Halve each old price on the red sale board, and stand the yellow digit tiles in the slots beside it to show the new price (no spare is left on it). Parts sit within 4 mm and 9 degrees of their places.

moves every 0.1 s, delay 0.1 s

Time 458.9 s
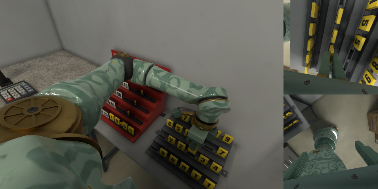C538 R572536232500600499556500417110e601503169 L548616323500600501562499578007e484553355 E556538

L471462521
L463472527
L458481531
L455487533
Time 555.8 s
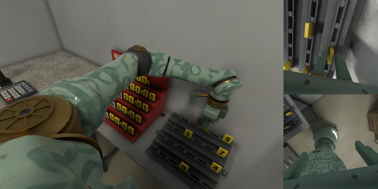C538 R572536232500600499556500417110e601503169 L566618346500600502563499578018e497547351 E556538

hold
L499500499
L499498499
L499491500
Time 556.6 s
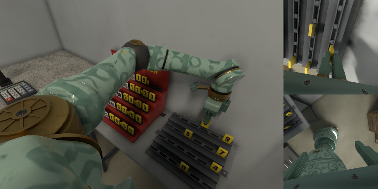C538 R572536232500600499556500417110e601503169 L565608347500600501563499578007e495543352 E556538

L471463525
L466470530501500500500
L463474532502500499500
L462478533502500499500
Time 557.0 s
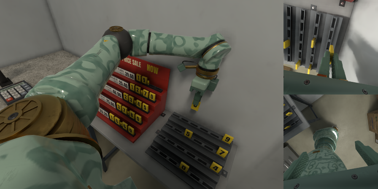C538 R572536232500600499556500417110e601503169 L553593358501600503562497578007e482535355 E556538

L461479534502500499500
L461481535503500498500
L461484535503500498500
L460486535502500499500
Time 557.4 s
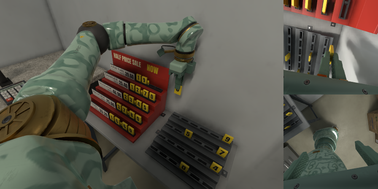C538 R572536232500600499556500417110e601503169 L536585373504600506562493578007e465532357 E556538

L459487536502500500500
L459493537
L462501535
L472514527
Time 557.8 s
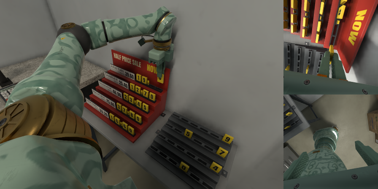C538 R572536232500600499556500417110e601503169 L518581388505600507562491578007e451533355 E556538

L483525519501499500500
L492525510
L498518504
L500509500
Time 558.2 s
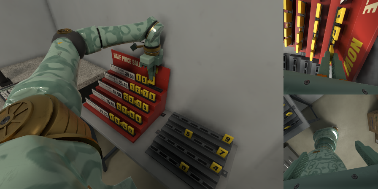C538 R572536232500600499556500417110e601503169 L511590395504600508562491578007e447536355 E556538

hold
hold
hold
L501503500
L501507500500500499500
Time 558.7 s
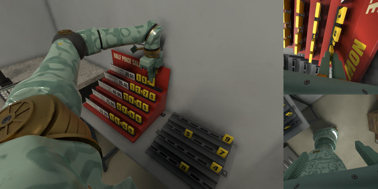C538 R572536232500600499556500417110e601503169 L512592395504600508562491578007e447537355 E556538

L501509500
L500508500
L500505500
hold
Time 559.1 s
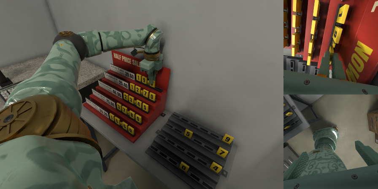C538 R572536232500600499556500417110e601503169 L512596395505600508562490578007e447538355 E556538

hold
L500500500500500500515
hold
hold
hold
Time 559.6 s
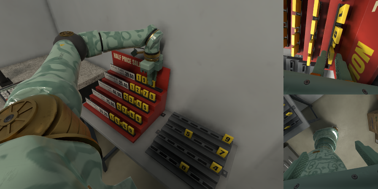C538 R572536232500600499556500417110e601503169 L512596395505600508562490578022e447538355 E556538

L499498500
L499490499
L499481497
L500473490
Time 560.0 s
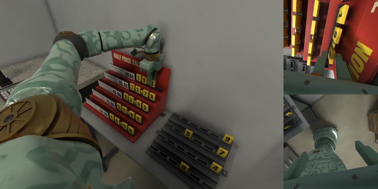C538 R572536232500600499556500417110e601503169 L512594395505600508562490578022e447538355 E556538

L502470482
L507482468
L512500455499500501500
L515511450
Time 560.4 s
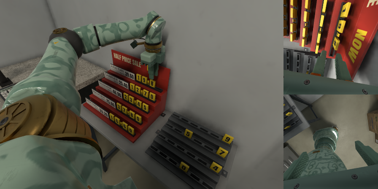C538 R572536232500600499556500417110e601503169 L514584387506599509562490578022e445536354 E556538

L516515450498501502500e507499502
L516516449497500502500e512497504
L516516449497500502500
L515516449497500502500
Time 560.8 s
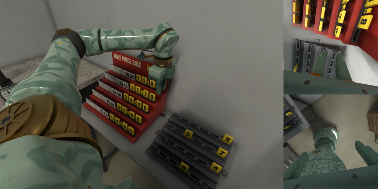C538 R572536232500600499556500417110e601503169 L521590366503600507562493578022e448536355 E556538

L516515449497500502500
L516516448497500502500
L516516448497500501500
L516516448497500501500
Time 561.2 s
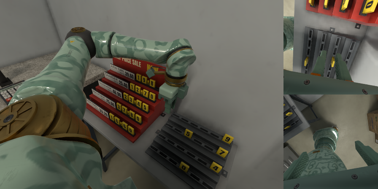C538 R572536232500600499556500417110e601503169 L528596345500600504562497578022e457536357 E556538

L515517449
L515520450
L515524453e542509496
L512533462
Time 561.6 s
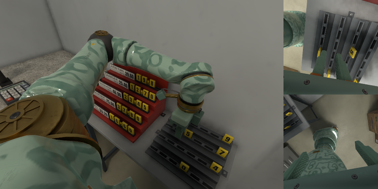C538 R572536232500600499556500417110e601503169 L535603323499600502562499578022e473539357 E556538

L509542471
L505544484
L502541493
L500532498
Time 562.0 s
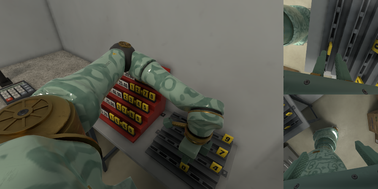C538 R572536232500600499556500417110e601503169 L539619311499600502563499578022e486547355 E556538

L500520499
L500509500
hold
hold
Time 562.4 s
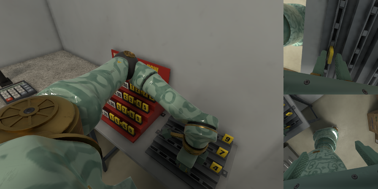C538 R572536232500600499556500417110e601503169 L539629310500600501563499578022e487552354 E556538

hold
L500500499500500500478
hold
hold
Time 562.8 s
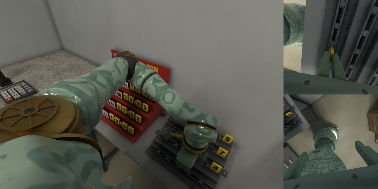C538 R572536232500600499556500417110e601503169 L539629310500600501563499578007e487552354 E556538

hold
L499495500
L499487500
L499476503
L497466509
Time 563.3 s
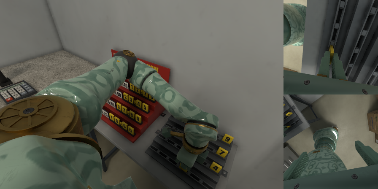C538 R572536232500600499556500417110e601503169 L539627310500600501563499578007e486551354 E556538

L494461519
L492461530
L490462538
L489464541501500500500
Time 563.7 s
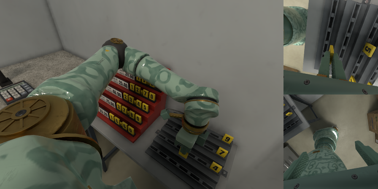C538 R572536232500600499556500417110e601503169 L537611318500600501563499578007e478542357 E556538

L489467543502500499500
L489468544503500499500
L489470545503500499500
L489471546503500499500
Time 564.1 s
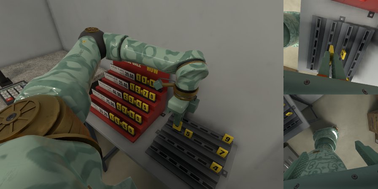C538 R572536232500600499556500417110e601503169 L532597336501600503562497578007e463535357 E556538

L488474547503500498500
L488476549503500498500
L487480551503500499500
L487483551
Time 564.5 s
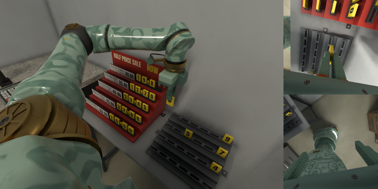C538 R572536232500600499556500417110e601503169 L527585357504600506562493578007e453533356 E556538

L487489553502499500500
L488496554
L490508546501500500500
L494521534
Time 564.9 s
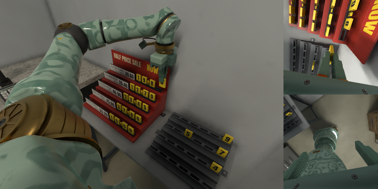C538 R572536232500600499556500417110e601503169 L521580379504600507562492578007e450533355 E556538

L498526520
L500523509
L500515503
L500506500
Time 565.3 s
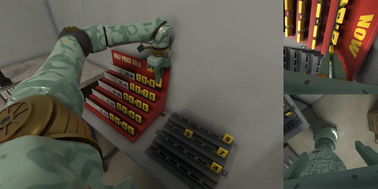C538 R572536232500600499556500417110e601503169 L519589389504600508562492578007e451535356 E556538

L500501499
hold
hold
L500504500
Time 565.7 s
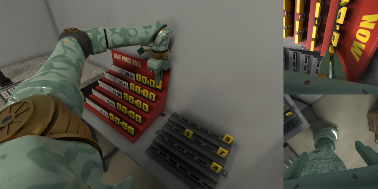C538 R572536232500600499556500417110e601503169 L519591389504600508562491578007e451536356 E556538

L501508500501500499500
L501510501e499500500
L500509501
L500505500
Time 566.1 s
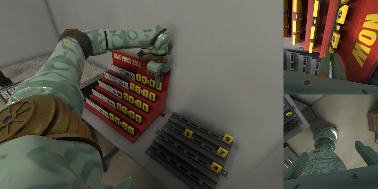C538 R572536232500600499556500417110e601503169 L519595389505599509562490578007e451537356 E556538

hold
hold
L500500500500500500517
hold
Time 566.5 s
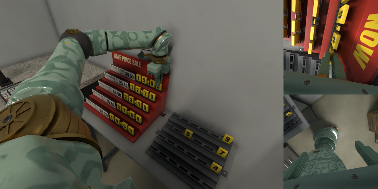C538 R572536232500600499556500417110e601503169 L519596389505599509562490578007e451537356 E556538

hold
hold
L499498499
L499491499
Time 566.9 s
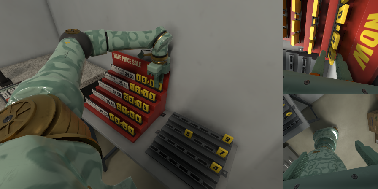C538 R572536232500600499556500417110e601503169 L519596389505599509562490578024e451537356 E556538

L499482497
L502473489
L505470479
L510477469499500501500
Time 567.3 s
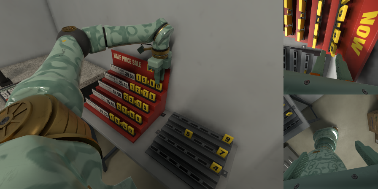C538 R572536232500600499556500417110e601503169 L520587386505599509562490578024e450535355 E556538

L514489462
L516497458498500502500
L516500457
L516500458498500501500
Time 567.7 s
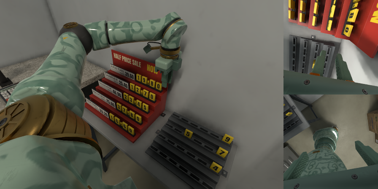C538 R572536232500600499556500417110e601503169 L526583370503600507562492578024e453532356 E556538

L515499458497500502500
L516499457497500502500
L516500459497500502500e522493500
L512500466497500502500
